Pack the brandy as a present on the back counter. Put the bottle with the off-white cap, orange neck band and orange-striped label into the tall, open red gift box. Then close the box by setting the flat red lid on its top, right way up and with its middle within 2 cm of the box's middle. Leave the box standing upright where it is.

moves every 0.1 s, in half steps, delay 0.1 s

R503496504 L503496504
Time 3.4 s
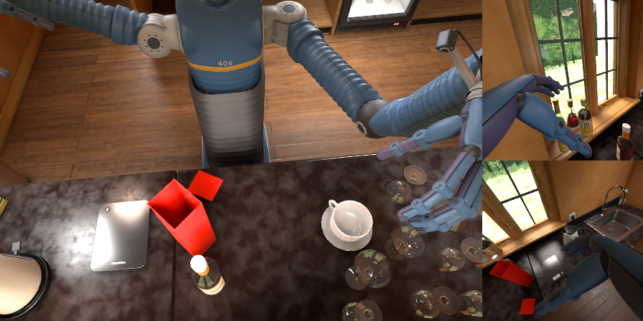C560 R381605380564567463432526431116t515473639i523611642m506611642r489611637e294632493 L550600295431568477511542590116t515527639i523389642m506389642r489389637e592682386

L503496504
Lr500512501
Lr499550491
Li501500500r500572464
Lr502559437
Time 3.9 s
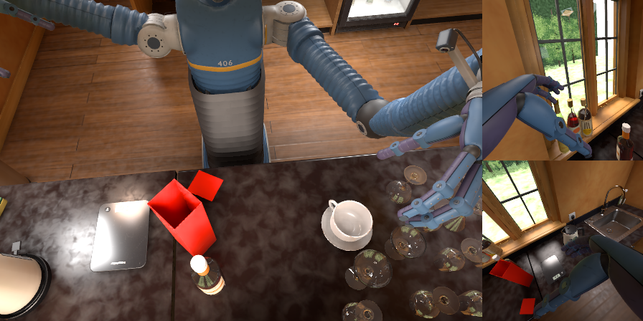C560 R381605380564567463432526431116t515473639i523611642m506611642r489611637e294632493 L550600295431568477511541590116t515527639i523389642m506389642r489443624e592682386

Lr502526447
hold
Lr501500493
hold
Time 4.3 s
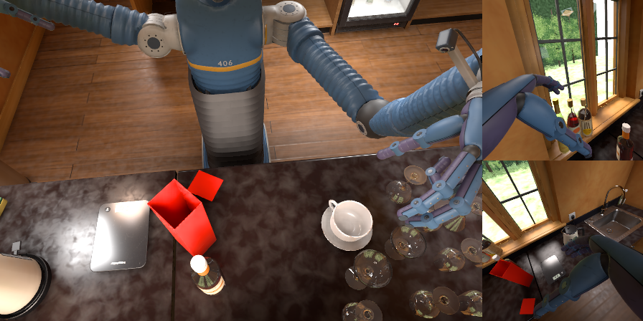C560 R381605380564567463432526432116t515473639i523611642m506611642r489611637e294632493 L550600295431568477511542590116t515527639i524389642m506389642r491469572e592682386

Le516496507
Le543490522
Le561480533
Le566472538
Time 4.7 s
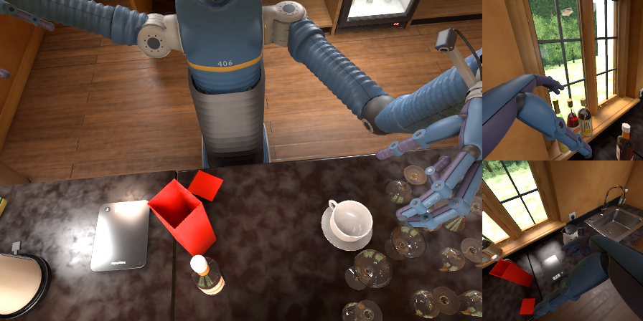C560 R381605380564567463432527432116t515473639i523611642m506611642r489611637e294632493 L550600295431569477511541590116t515527639i524389642m506389642r491469571e599679390

Le563472541
Le556466538
Le553468541
Le548462540
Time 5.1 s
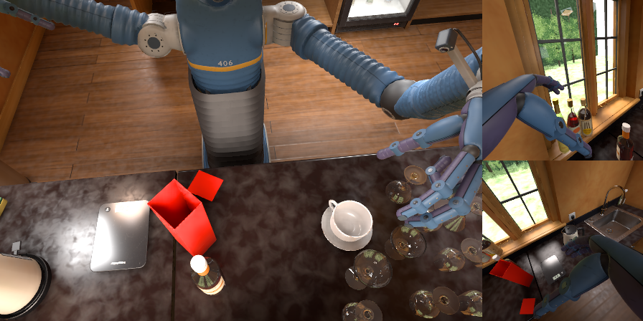C560 R381605380564567463432526432116t515473639i523611642m506611642r489611637e294632493 L550600295431569477511541590116t515527639i524389642m506389642r491469571e612672399

L503498504e544458539
Le540458539
Re501498496 Le536458540
Le532452541
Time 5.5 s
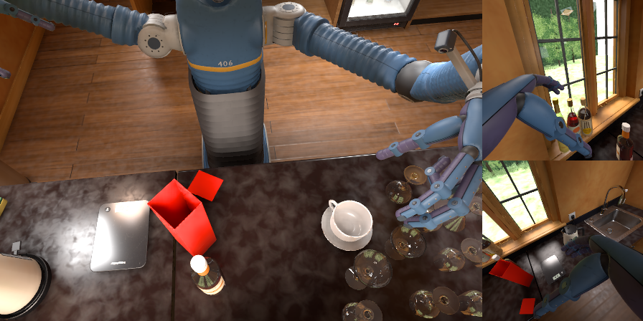C560 R381605380564567463432526431116t515473639i523611642m506611642r489611637e294632493 L549600295431568477511541590116t515527639i524389642m506389642r491469571e621662408

Le528454540
Le524454538
Le516454532
Le515452534
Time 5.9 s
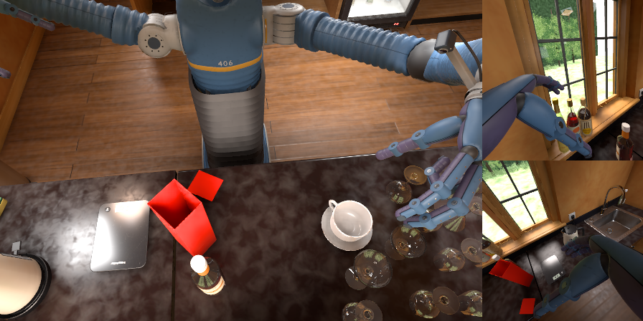C560 R381605380564567462432526432116t515473639i523611642m506611642r489611637e294632493 L550600296431568477511541590116t515527639i524389642m506389642r491469571e626652416

Le513454534
Le508450533
Le506454531
Le500458522
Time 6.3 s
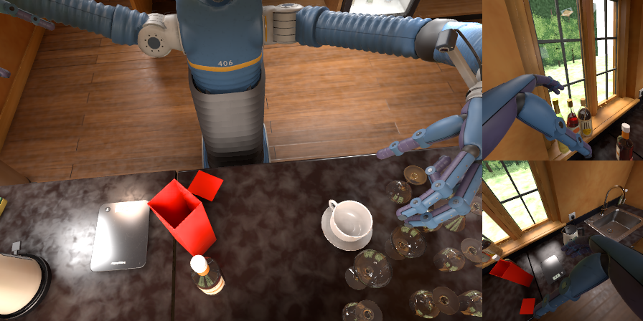C560 R381605380564567463432526432116t515473639i523611642m506611642r489611637e294632493 L550600296431568477511541590116t515527639i524389642m506389642r491469571e628642424

hold
hold
hold
hold
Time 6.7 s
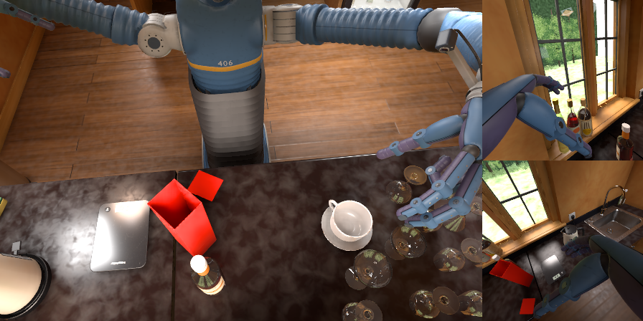C560 R381605380564567463432526432116t515473639i523611642m506611642r489611637e294632493 L550600295431568477511541590116t515527639i524389642m506389642r491469571e628639426

L503496504
Lt500499500i500501500m500501500
L494500503498502498500t500496502i500505500m500505500
L484508499497502496500t500493503i500508500m500508500
L465518496497504493500t500490502i500509500m500510500
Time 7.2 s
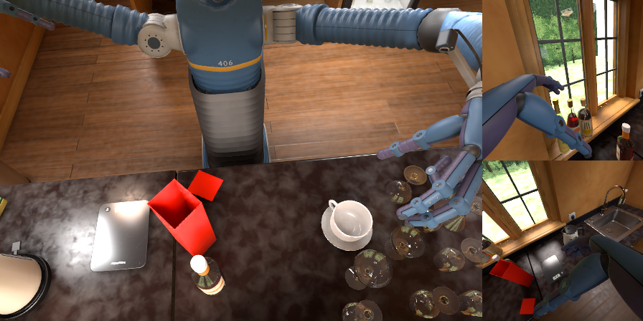C560 R381605380564567462432526432116t515473639i523611642m506611642r489611637e294632493 L549600295431569477512542590116t515525640i524393642m506393642r491469571e628639425

L448526494493508487500t500490501i500510500m500510500e482502481
L429538491491512483500t500493502i500510500m500510500e474498472
L415544490490512481500t500490500i500510500m500510500
L408548489490512479500t500491500i500510500m500510500
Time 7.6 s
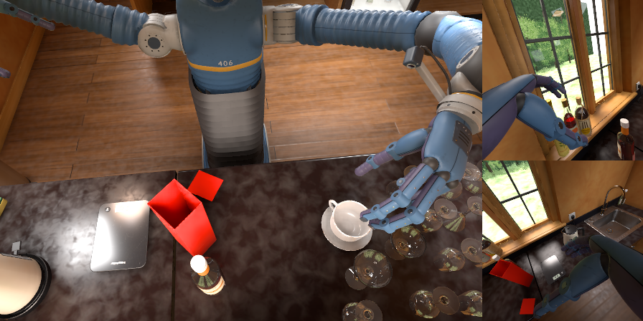C560 R381605380564567462432526432116t515473639i523611642m506611642r489611637e294632493 L537608293437574478521545587092t515513643i524406642m506406642r491469571e624638420

L410550488488514480500t500490500i500510500m500511500e462504460
L410550488488514480500i500511500m500511500
L410548488488514480500t500494498i500505500m500505500
L408548489490514479500t500494499i500505500m500505500e451502458
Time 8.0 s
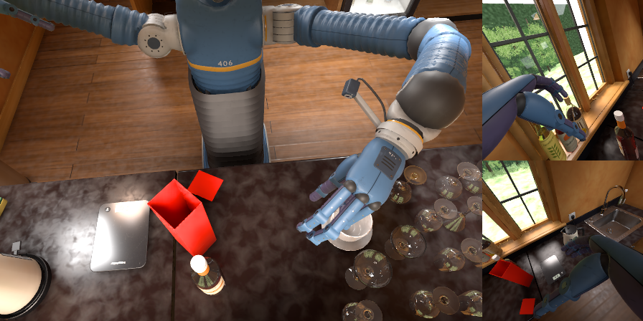C560 R381605380564567463432526432116t515473639i523611642m506611642r489611637e294632493 L515621290448582477539547579067t515502643i524420642m506420642r491469571e616639413

L410550488490512479500t500495500i500504500e450498461
L410548488488512480500t500496500i500503500e447502459
L408550489488514478500t500496501e443506458
L410552488490514479500i500502500m500502500r500500499e439502459
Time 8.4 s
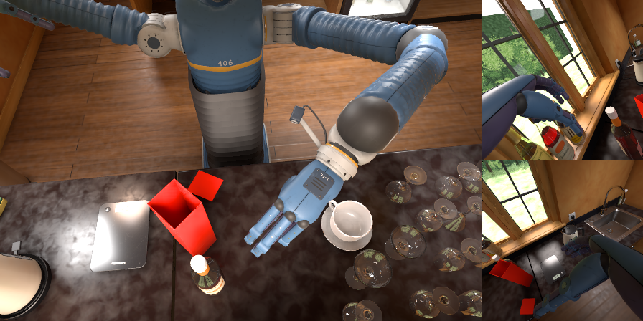C560 R381605380564567462432526432116t515473639i523611642m506611642r489611637e294632493 L499631287457587475551546572058t515496643i524424642m506423642r491469571e605639405

L413552490490512481500t500493501i499504499m500504499r500499497
L419556491491510485500t500499500i500499500m501500500r500499500
L423560492492508487500i500498500r500500501
L433560492494506491500e454512470
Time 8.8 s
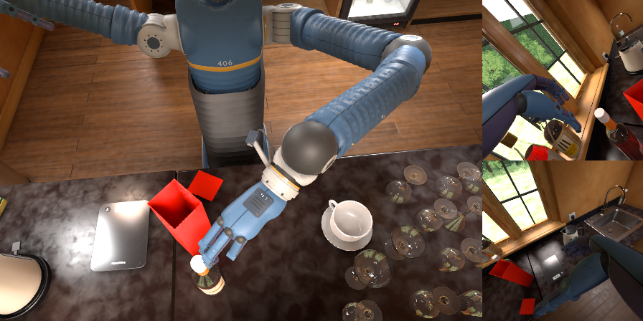C560 R381605380564567463432526432116t515473639i523611642m506611642r489611637e294631493 L481643284466590473563543565052t515492644i524425642m506425642r491468570e594640397

L444554494497504494500m500499500e459508475
L463538497
L478524500498500498500
L492510501
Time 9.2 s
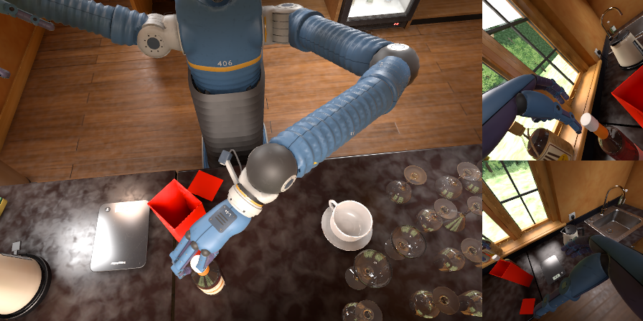C560 R381605380564567463432526432116t515473639i523611642m506611642r489611637e294631493 L470654282469591472566542562055t515494644i524424642m507424642r491469571e589641394

L498502502
hold
hold
hold
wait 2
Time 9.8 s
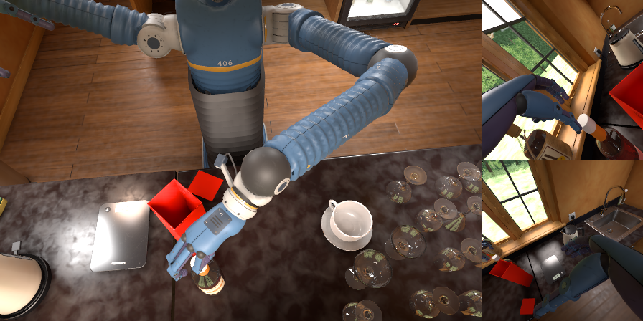C560 R381605380564567462432526432116t515473639i523611642m506611642r489611637e294631493 L469655282470591471566542562055t515494644i524424642m507424642r491469571e589641394

L505492505
hold
hold
hold
L503506504
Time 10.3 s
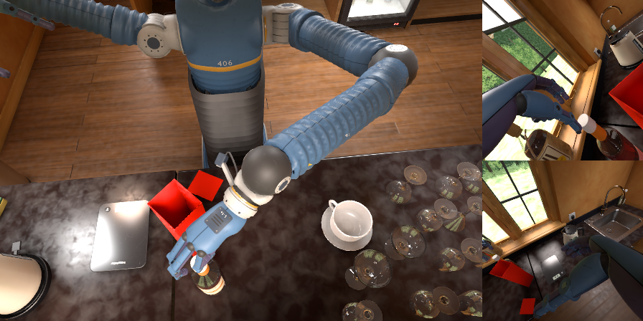C560 R381605380564567463432526432116t515473639i523611642m506611642r489611637e294631493 L469655282470591471566542562055t515494644i524424642m507424642r491469571e589641394

L501516504
L503530504
L503542504
L503548504e503520493
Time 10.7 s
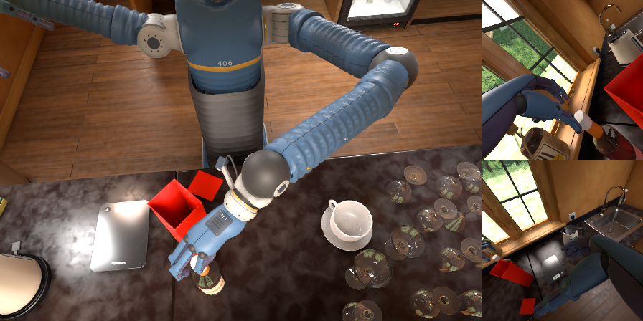C560 R381605380564567463432526432116t515473639i523611642m506611642r489611637e294631493 L469661282470591471566542562055t515494644i524424642m507424642r491469571e591644394

L503548504e501516494
L502536502
L501524504
L501510504
